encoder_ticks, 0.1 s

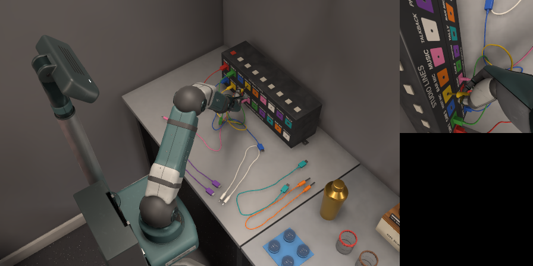R joints -35 48 96 -12 170, 654 401 137, 75 65 -9, 2 -16 -99, 2, tips 14 36 125, 15 62 126, 7 44 66. Torso joints 697. Base. Camera -115 -640 1497, 29 55 -78, 84 -54 -6
1653,2593,3135,1915,3981,2,14,36,125,15,62,126,7,44,66,697,0,0,2048

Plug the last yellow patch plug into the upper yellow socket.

1655,2597,3127,1920,3980,0,15,43,123,16,54,124,6,44,66,697,0,0,2048
